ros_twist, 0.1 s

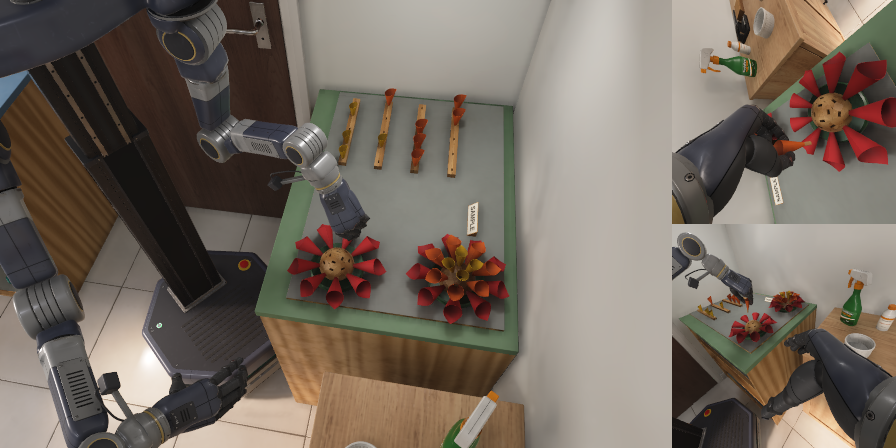R 501 -124 174, -55 42 -72, 52 85 10, 96, tips 15 -12 123, 21 106 124, 4 106 125, -13 107 122, -28 104 102. L 426 302 141, 5 48 -87, -86 46 21, 7, tips 15 -32 124, 15 -62 125, 6 -45 62, -10 -42 56, -22 -41 51. Base. Camera 899 -103 1066, -45 34 -83, 65 76 -5

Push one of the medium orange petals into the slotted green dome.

right_twist: {linear: {x: 0.000, y: 0.000, z: 0.000}, angular: {x: 0.00, y: 0.00, z: 0.00}}
right_gripper: {position: 0.096}
right_thumb: {thumb_x: 0.000, thumb_y: 0.000, thumb_z: 0.000}
right_index: {index_x: 0.000, index_y: 0.000, index_z: 0.000}
right_middle: {middle_x: 0.000, middle_y: 0.000, middle_z: 0.000}
right_ring: {ring_x: 0.000, ring_y: 0.000, ring_z: 0.000}
right_little: {little_x: 0.000, little_y: 0.000, little_z: 0.000}
left_twist: {linear: {x: 0.081, y: 0.005, z: -0.033}, angular: {x: -0.60, y: 0.43, z: -0.05}}
left_gripper: {position: 0.000}
left_thumb: {thumb_x: 0.000, thumb_y: 0.000, thumb_z: 0.000}
left_index: {index_x: 0.000, index_y: 0.000, index_z: 0.000}
left_middle: {middle_x: 0.000, middle_y: 0.000, middle_z: 0.000}
left_ring: {ring_x: 0.000, ring_y: 0.000, ring_z: 0.000}
left_little: {little_x: 0.000, little_y: 0.000, little_z: 0.000}
cmd_vel: {linear: {x: 0.000, y: 0.000}, angular: {z: 0.00}}
